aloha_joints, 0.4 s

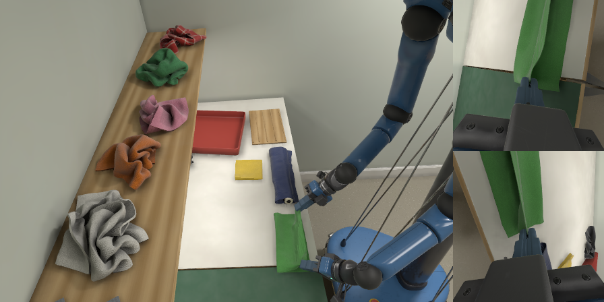R joints -42 -12 90 -36 -40 -31, 439 -11 807, 73 14 -67, 68 0 74, 2. L joints 27 -12 86 57 -59 -155, 454 228 806, 66 -47 -59, -67 0 -74, 2. Torso joints 759. Base. Camera 629 779 1855, 6 -73 -68, -100 -1 -8
[0.477, -0.208, 1.503, 0.995, -1.033, -2.700, 0.02, -0.726, -0.213, 1.568, -0.636, -0.697, -0.548, 0.02, 0.759, 0.000, 0.000, 0.000]

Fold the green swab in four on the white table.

[0.464, -0.201, 1.516, 0.964, -1.039, -2.657, 0.05, -0.713, -0.202, 1.574, -0.603, -0.712, -0.590, 0.00, 0.759, 0.000, 0.000, 0.000]
